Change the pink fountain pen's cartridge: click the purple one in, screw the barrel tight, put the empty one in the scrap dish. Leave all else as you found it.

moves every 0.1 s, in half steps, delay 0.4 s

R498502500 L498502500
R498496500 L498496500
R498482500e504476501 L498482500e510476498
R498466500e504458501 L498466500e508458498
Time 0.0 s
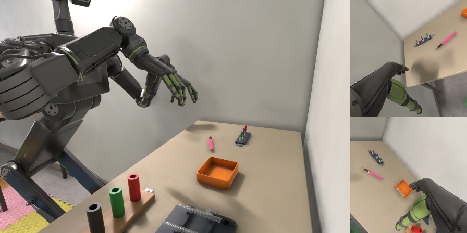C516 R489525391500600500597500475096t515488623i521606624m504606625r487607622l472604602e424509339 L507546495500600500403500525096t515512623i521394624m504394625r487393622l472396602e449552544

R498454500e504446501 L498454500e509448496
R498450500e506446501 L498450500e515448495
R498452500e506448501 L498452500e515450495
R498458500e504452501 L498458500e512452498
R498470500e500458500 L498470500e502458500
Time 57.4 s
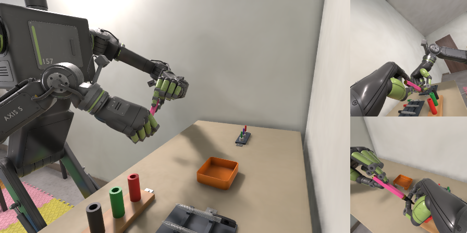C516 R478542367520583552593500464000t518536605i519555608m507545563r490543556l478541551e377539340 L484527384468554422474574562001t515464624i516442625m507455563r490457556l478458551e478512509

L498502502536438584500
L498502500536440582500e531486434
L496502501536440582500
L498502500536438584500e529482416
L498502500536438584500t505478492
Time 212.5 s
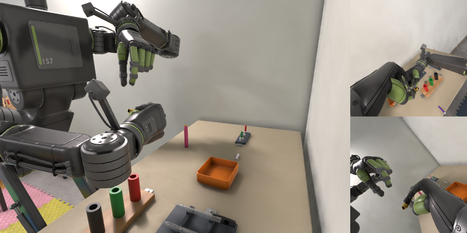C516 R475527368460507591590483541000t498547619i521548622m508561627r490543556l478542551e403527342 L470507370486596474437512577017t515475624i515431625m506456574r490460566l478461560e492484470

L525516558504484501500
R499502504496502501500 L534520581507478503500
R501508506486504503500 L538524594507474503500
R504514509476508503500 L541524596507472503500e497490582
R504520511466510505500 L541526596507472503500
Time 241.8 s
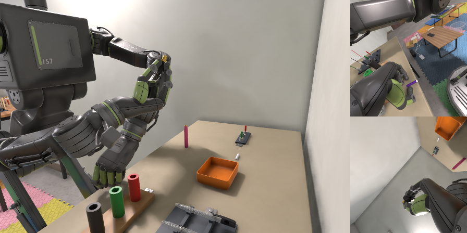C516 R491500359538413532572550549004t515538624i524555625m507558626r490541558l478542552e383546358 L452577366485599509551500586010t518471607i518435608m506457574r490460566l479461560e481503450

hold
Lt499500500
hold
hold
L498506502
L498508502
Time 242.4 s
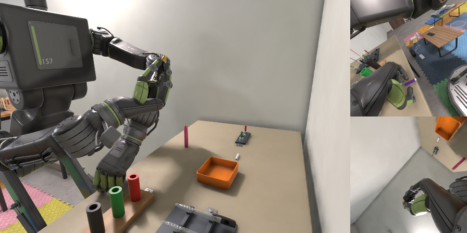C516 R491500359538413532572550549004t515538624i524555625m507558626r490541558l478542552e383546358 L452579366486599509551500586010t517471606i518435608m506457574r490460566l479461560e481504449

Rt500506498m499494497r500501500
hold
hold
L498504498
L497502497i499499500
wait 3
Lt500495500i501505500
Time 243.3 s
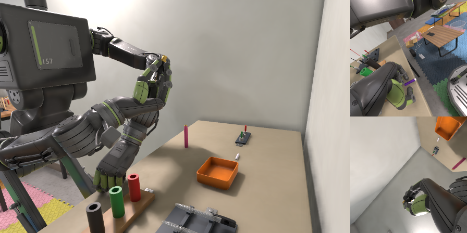C516 R491500359538413532572550549003t515537624i524554625m506557625r490542558l478542552e383546358 L452579366486599509551500586010t517471606i518435608m506457574r490460566l479461560e481504449

hold
Li500505500
L498502500i500505500
Li500505500
Lt500499500i501505500
Lt500497500i501505500
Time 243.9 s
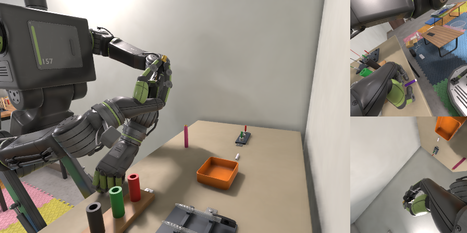C516 R491500359538413532572550549003t515537624i524554625m506557625r490542558l478542552e383546358 L452579365486599509551500586005t517467606i518438608m506457574r490460566l479461560e481505449

Lt500497500i501505500
Lt500497500i500504500
Lt500501499i500501499
Lt500498498i500503497m500500499r500500498l500500499
Lm500500497r500500497l500500497
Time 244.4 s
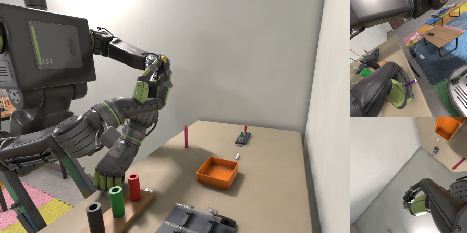C516 R491500359538413532572550549003t515537624i524554625m506557625r490542558l478542552e383546358 L452579365486599509551500586000t517465606i519445608m506457574r490460566l479461560e480505449

Lt501496499
Lt501496499i501504499m500500497r500500497l501500497
Lm500500497r500500497l501499498
Lm500500497l501499498
Lt500495498i500505497m500500497r500500497l500500498
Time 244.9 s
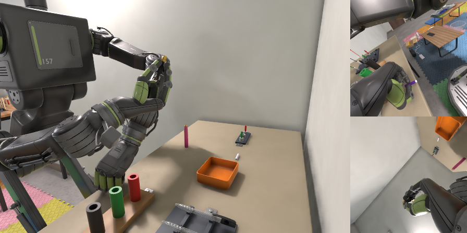C516 R491500359538413532572550549003t515537624i524554625m506557625r490542558l478542552e383546358 L452580365486599509551500586000t517464605i519447607m506457572r490460564l479460558e480505449

hold
Lm500500497r500499497l500500498
hold
Lm500500497l500499498
Rt499506498m500495498 Lm500499498r499499498
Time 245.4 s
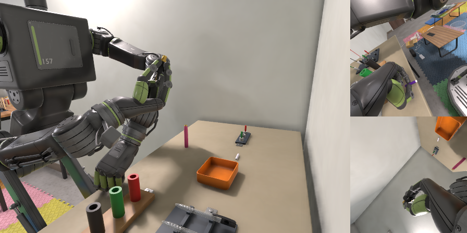C516 R491500359538413532572550549003t515537624i524554625m506557625r490542558l478542552e383546358 L452579365486599509551500586000t517464606i519447608m507456568r490460560l479460554e480505449

hold
hold
L500500502m500499499r500498499l500499499
L500496502e506484499
L501488504e510476500
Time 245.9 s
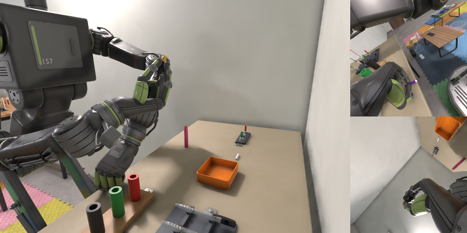C516 R491500359538413532572550549004t515537624i524554625m506557625r490542558l478542552e383546358 L452579365486599509551500586000t517464606i519447608m507456564r490459557l478459552e480505449

L501480506
L509470514
L515460521
L523450530500498498500
L527444539501496494500
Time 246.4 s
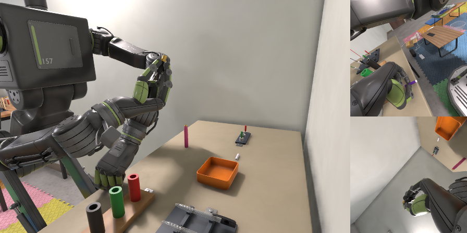C516 R491500359538413532572550549004t515537624i523554625m506557625r490542558l478542552e383546358 L452578366486599509551500586000t517464606i519447608m507455563r490457556l478458551e482502449

L532434546501492487500e534414544
L535426550503486483500
L540420553502484479500
L539418551501482477500
L539416547501480475500
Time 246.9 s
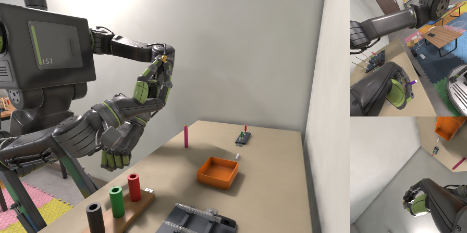C516 R491500359538413532572550549004t515537624i523554625m506557625r490542558l478542552e383547358 L458565373489599509548498587000t517464606i519447608m507455563r490457556l478458551e489489459

L540416543500480473500
L539414537498478472500e489408545
L537414529498478472500e484412538
L539410520496476470500e478420531
L540410514495476466500
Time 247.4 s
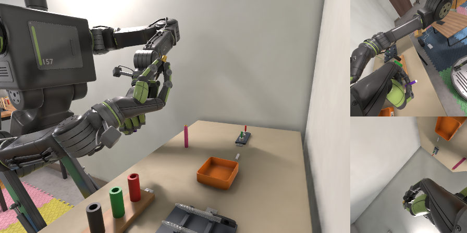C516 R491500359538413532572550549004t515537624i523554625m506557625r490542558l478542552e383547358 L469542386509599508532489594000t517464606i519447608m507455563r490457556l478458551e492463473

L538410504493476465500
L535410493491476465500
L533412481487476466500e470442484
L530416469486476464500
L528420457484476464500
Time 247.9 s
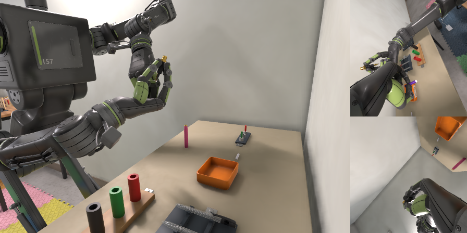C516 R491500359538413532572550549004t515537624i523554625m506557625r490542558l478542552e383546358 L481517393535593509507488599000t517464606i519447608m507455563r490457556l478458551e487444481

L525424446482478465500
L524430438482480465500
L518436433483482467500e465470430
L515452435484486473500e468480435
L515470446485490477500e476492446
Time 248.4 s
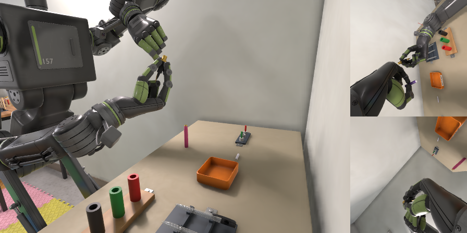C516 R491500359538413532572550548004t515537624i523554625m506557625r490542558l478542552e383546358 L491493385561579508483503598000t517464606i519447608m507455563r490457556l478458551e480432472

L515496466491494486500
L515516485496498493500
L513528495
L512530499
L508524500
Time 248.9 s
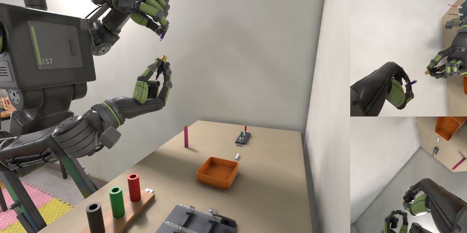C516 R491500359538413532572550549004t515537624i523554625m506557625r490542558l478542552e383546358 L497479368578562507473523593000t517464606i519447608m507455563r490457556l478458551e474429456

L504516501
L502508502
hold
hold
hold
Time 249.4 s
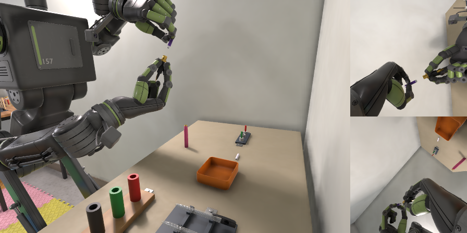C516 R491500359538413532572550549004t515537624i523554625m506557625r490542558l478542552e383546358 L501485366579560508473524593000t517464606i519447608m507455563r490457556l478458551e476433453

hold
Lt501493497i502508495m500501501r500500501l500500501
Lt502485493i503514490m500501502r500501502l501501502
Lt503477485i505521482
Lt504475483i504523480l501500500
Lt503478486i504521483m500499498r500499498l500499499
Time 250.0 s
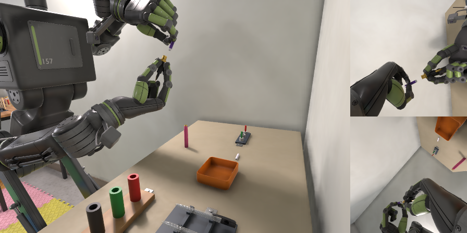C516 R491500359538413532572550549004t515537624i523554625m506557625r490542558l478542552e383546358 L501485366579560507473524593000t517464606i519447608m507455563r490457556l478458551e476433453

Lt503483490i504518487l500499498
L497502503t502487493i503514490m500500497r500499498
L494504501502500500500t502488493i503513490m500500499l500500499
L491506498504502499500t501488493
L489508496508502498500
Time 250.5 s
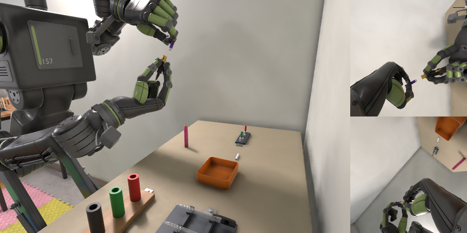C516 R491500359538413532572550549004t515537624i523554625m506557625r490542558l478542552e383546358 L501485366579560507473524593000t518463606i519447608m507455563r490457557l478458552e476433453

L489510496508504498500
L491510498505502497500
L494508499
hold
hold
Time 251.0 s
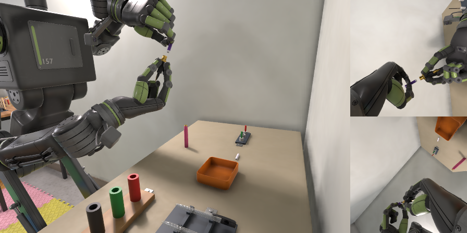C516 R491500359538413532572550549004t515537624i523554625m506557625r490542558l478542552e383546358 L499486365580559509475520595000t518463607i519447608m507455562r490457555l478458550e475433451

L498502502
hold
L498502502500502502500
L498502502503502503500
L498502502505504505500
L498502500506504507500
L496504501504504507500
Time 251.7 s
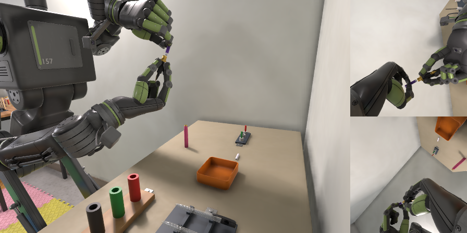C516 R491500359538413532572550549004t515537624i523554625m506557625r490542558l478542552e383546358 L499487365580559509475519595000t518463607i519447609m507455562r490457555l478458550e475434450

L496506501503504503500
L496508501
L497508503e493492497
L497508503
Rt501507498r500500499
